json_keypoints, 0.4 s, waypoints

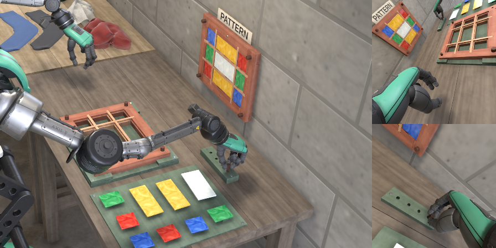R 685 -293 42, 0 0 -100, 100 -1 0, 4, tips 15 37 124, 24 55 126, 7 57 126, -10 40 63, -21 39 57. L 454 323 116, 0 0 -100, -70 71 0, 26, tips 15 -26 125, 24 -67 126, 7 -67 125, -10 -40 66, -22 -39 59. Base. Camera -174 -1449 1159, 43 71 -57, 88 -48 7
{"right": {"points": [685.2, -293.0, 162.2, 673.0, -293.2, 42.2, 697.0, -293.3, 42.2], "thumb": [15.1, 37.0, 124.2], "index": [24.0, 55.0, 126.0], "middle": [6.5, 56.8, 125.7], "ring": [-9.8, 40.1, 63.1], "little": [-20.9, 39.1, 57.0]}, "left": {"points": [453.9, 322.4, 235.7, 437.5, 339.1, 115.7, 469.8, 306.1, 115.6], "thumb": [15.1, -26.1, 124.6], "index": [23.7, -67.5, 125.9], "middle": [6.6, -67.1, 125.5], "ring": [-9.8, -39.9, 65.7], "little": [-21.7, -39.2, 59.5]}, "base": [0.0, 0.0, 0.000]}

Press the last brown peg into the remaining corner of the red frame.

{"right": {"points": [646.9, -276.6, 201.1, 637.1, -278.1, 81.1, 657.0, -276.0, 81.1], "thumb": [16.0, 46.4, 120.8], "index": [22.6, 49.5, 123.6], "middle": [5.7, 51.1, 123.1], "ring": [-9.8, 40.1, 59.6], "little": [-20.7, 39.1, 53.5]}, "left": {"points": [453.6, 322.5, 235.7, 437.1, 339.3, 115.8, 469.6, 306.2, 115.7], "thumb": [14.4, -25.7, 124.6], "index": [23.7, -67.6, 125.9], "middle": [6.6, -67.0, 125.4], "ring": [-9.9, -40.6, 65.2], "little": [-21.6, -39.7, 59.1]}}
